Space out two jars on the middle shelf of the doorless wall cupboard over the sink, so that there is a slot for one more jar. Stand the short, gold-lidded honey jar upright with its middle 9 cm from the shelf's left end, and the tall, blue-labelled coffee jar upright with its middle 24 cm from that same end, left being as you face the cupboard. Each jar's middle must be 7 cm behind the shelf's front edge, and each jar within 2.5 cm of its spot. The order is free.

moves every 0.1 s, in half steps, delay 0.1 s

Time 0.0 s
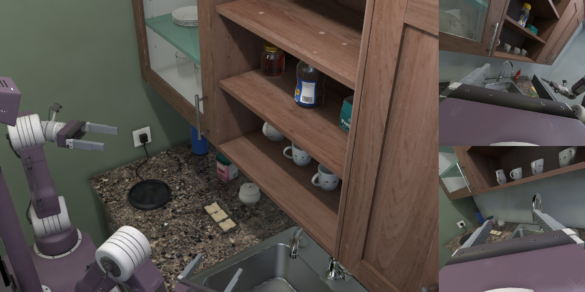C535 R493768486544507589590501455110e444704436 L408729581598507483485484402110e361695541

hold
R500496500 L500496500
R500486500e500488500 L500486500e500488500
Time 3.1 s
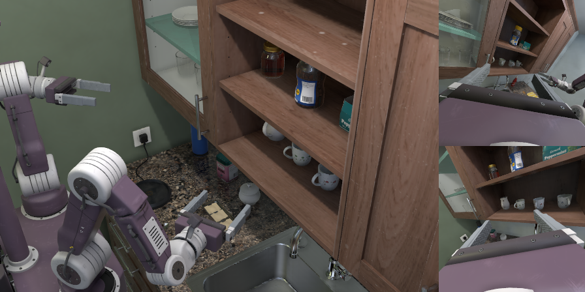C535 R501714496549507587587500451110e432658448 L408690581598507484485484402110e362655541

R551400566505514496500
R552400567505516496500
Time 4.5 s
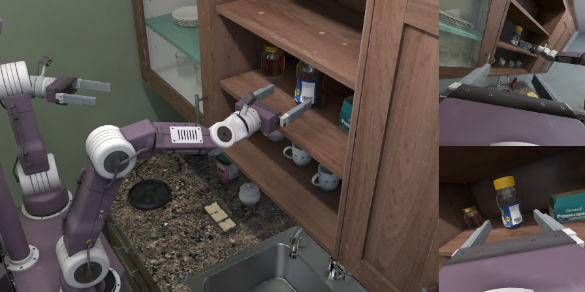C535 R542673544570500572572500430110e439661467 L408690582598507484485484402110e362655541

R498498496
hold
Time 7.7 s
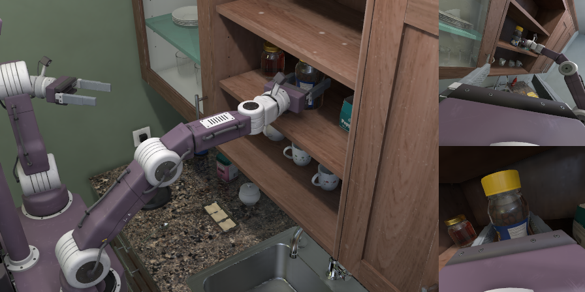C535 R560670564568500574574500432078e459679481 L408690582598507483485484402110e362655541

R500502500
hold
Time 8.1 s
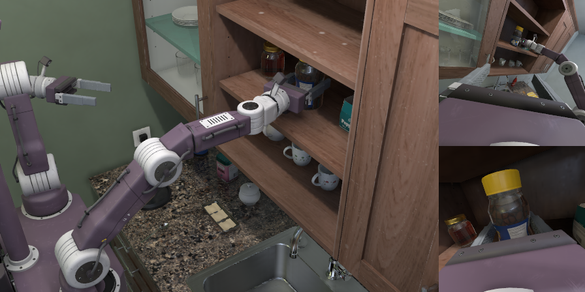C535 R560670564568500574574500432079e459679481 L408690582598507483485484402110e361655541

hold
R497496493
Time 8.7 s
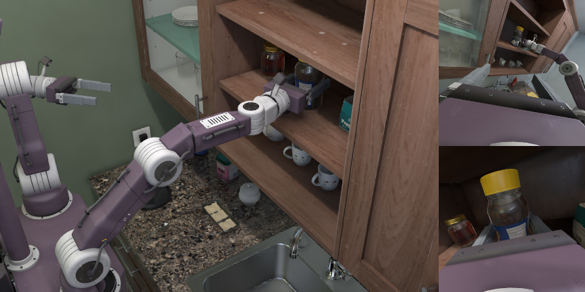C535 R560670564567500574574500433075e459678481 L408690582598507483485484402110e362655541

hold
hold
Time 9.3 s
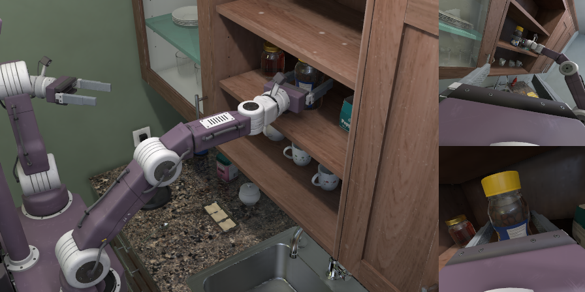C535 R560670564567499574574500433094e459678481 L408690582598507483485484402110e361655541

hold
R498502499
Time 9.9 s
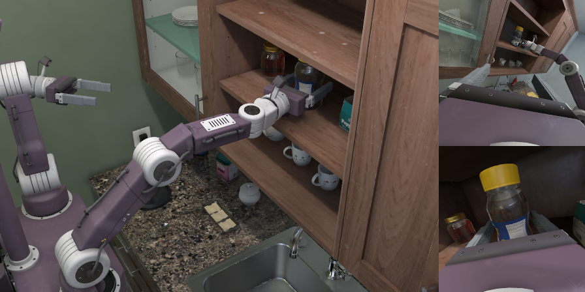C535 R560673564567500574574500433094e459678481 L408690582598507483485484402110e361655541

R498504496
hold
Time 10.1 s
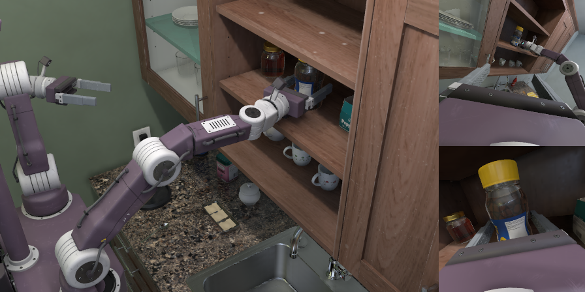C535 R560673564567500574574500433094e459678481 L408690582598507483485484402110e361655541

hold
R498498496500500500460
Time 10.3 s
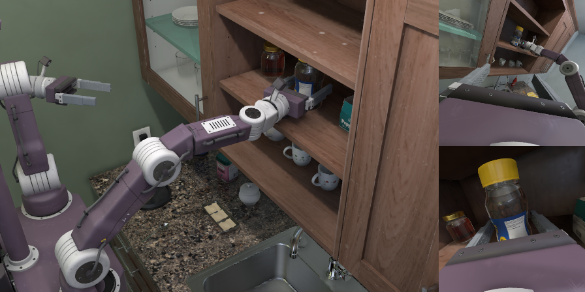C535 R560674564567500574574500433094e459678481 L408690582598507483485484402110e361655541

R498498496500500500460
R499498497500500500460
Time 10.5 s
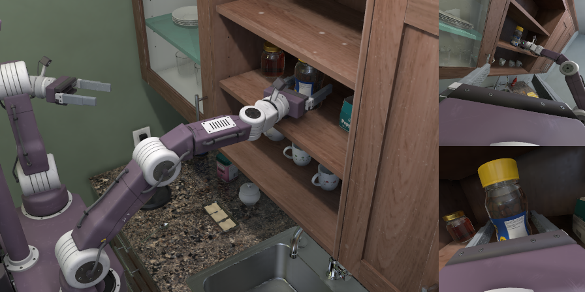C535 R560674563567500574574500433086e459678481 L408690582598507483485484402110e361655541

R499498497500500500460
R499498497500500500490
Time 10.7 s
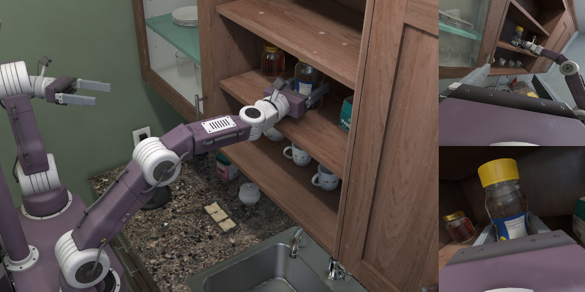C535 R560674564567500574574500433074e459678481 L408690582598507483485484402110e361655541

R498498499500500500490
R498496496500500500490
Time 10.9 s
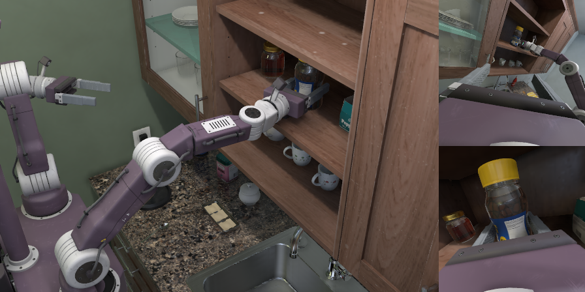C535 R560674564567500574574500433074e459678481 L408690582598507483485484402110e361655541

R496488495
R493482493
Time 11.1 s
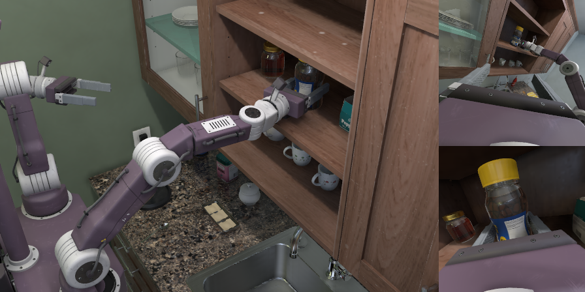C535 R560673563567500574574500433074e459678481 L408690582598507483485484402110e361655541

R485476486
R481480481
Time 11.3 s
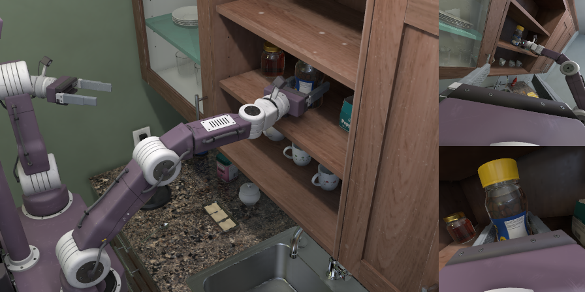C535 R559672563567500574574500433074e458676480 L408690582598508483485484402110e362655541

R485484486
hold
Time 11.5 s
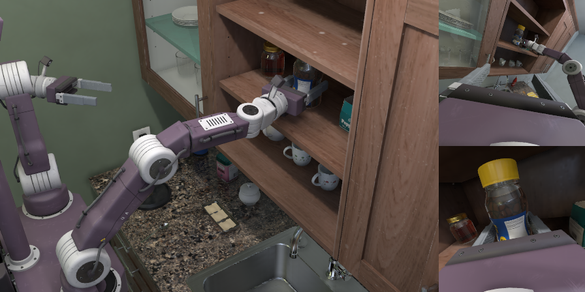C535 R558670561567500574574500433074e456675479 L408690582598507483485484402110e362655541

R497496498
hold
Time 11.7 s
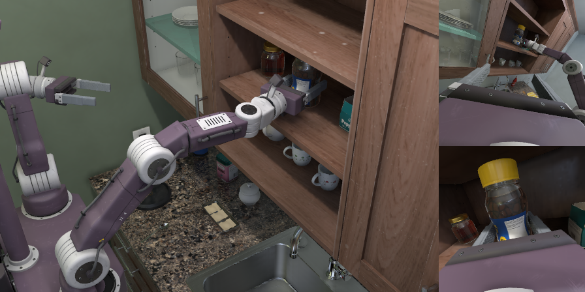C535 R558670561567500574574500433074e457675479 L408690582598507483485484402110e361655541

R494496498
R486496496
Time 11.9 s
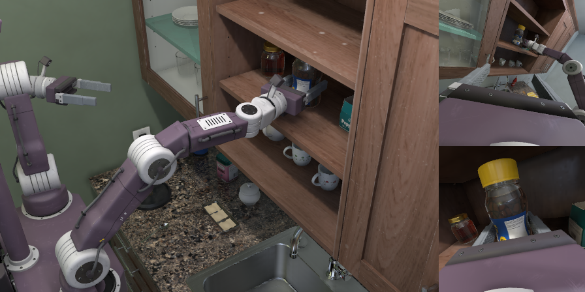C535 R558670562567500574574500433074e456675479 L408690582598508483485484402110e361655541

R474496493
R460494489
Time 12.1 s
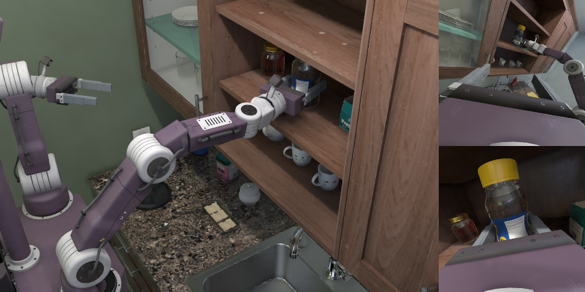C535 R556670561567500574574500433074e454673478 L408690582598508483485484402110e361655541

R453496489
R453502489
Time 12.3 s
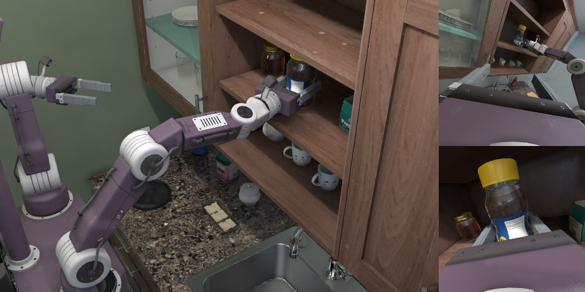C535 R551670560568500574574500432074e450669477 L408690582598507483485484402110e361655541

R459508493
R470510495
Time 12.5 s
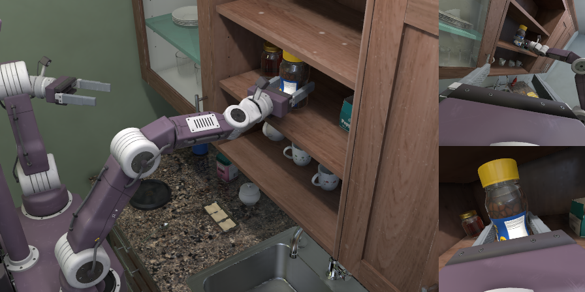C535 R547671559568500574574500432074e447667475 L408690582598507483485484402110e361655541

R481512497
R489512495
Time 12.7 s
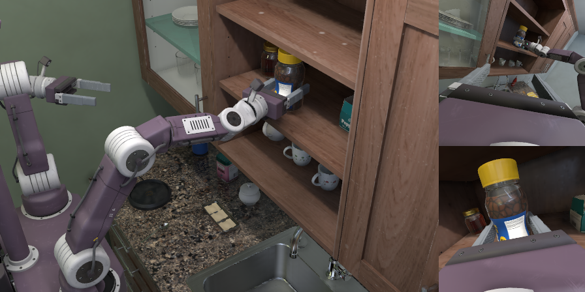C535 R545672559568500574574500432074e446666475 L408690582598507483485484402110e361655541

R495508497
hold
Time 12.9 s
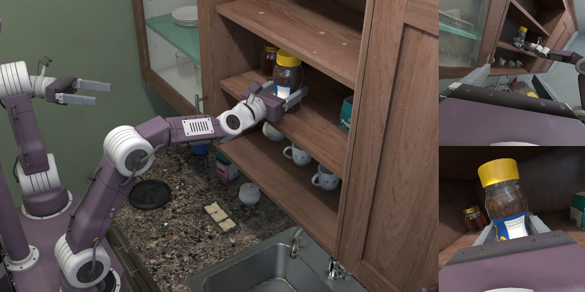C535 R545674559567500574574500433074e445666475 L408690582598507483485484402110e362655541

R497500498
hold
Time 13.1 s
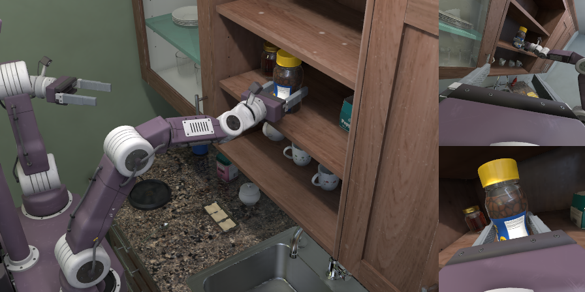C535 R545674559567500574574500433074e446666475 L408690582598507483485484402110e362655541

hold
R497496498
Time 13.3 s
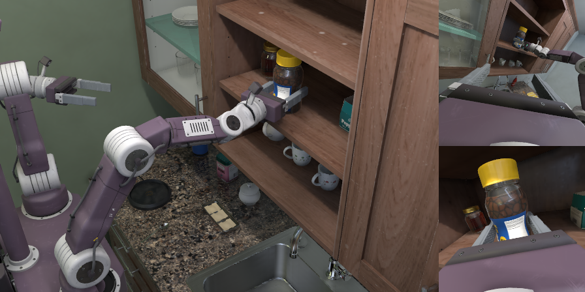C535 R545674559567500574574500433074e445666475 L408690582598507483485484402110e362655541

hold
hold
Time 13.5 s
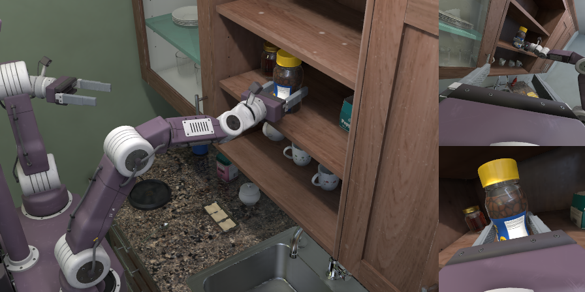C535 R545674559567500574574500433074e445666475 L408690582598507483485484402110e362655541

hold
hold
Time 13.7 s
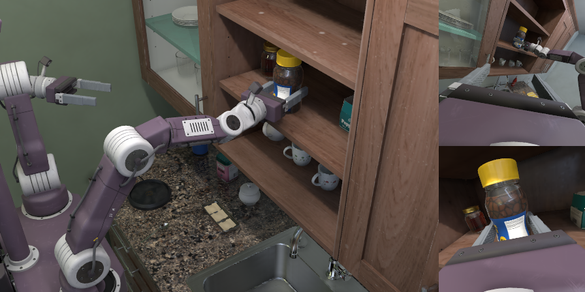C535 R545674559567500574574500433074e445666475 L408690582598507483485484402110e361655541

hold
hold
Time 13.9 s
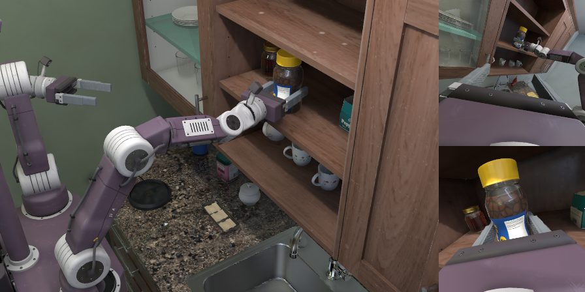C535 R545674559567500574574500433074e445666475 L408690582598507483485484402110e361655541

hold
R497496498500500500536 L512496493501508503500
